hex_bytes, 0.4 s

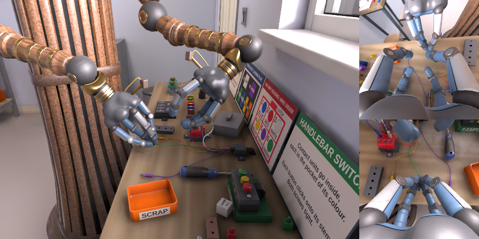R -97 393 697, 63 78 0, -55 44 -71, 6, tips 0 -12 180, 10 0 181, 2 14 181, -12 -1 181. L -1 315 688, -71 65 -27, -55 -28 79, 52, tips 0 36 179, 36 0 179, 0 -36 179, -36 0 179. Base. Camera 1275, -1 43 90, 100 1 0

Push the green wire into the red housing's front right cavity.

9948716B39107AA6CAFFF8007F48038148048078008008007F38007FF810860A0E7AB974820BC1800800800800800800800800800800800800800800800
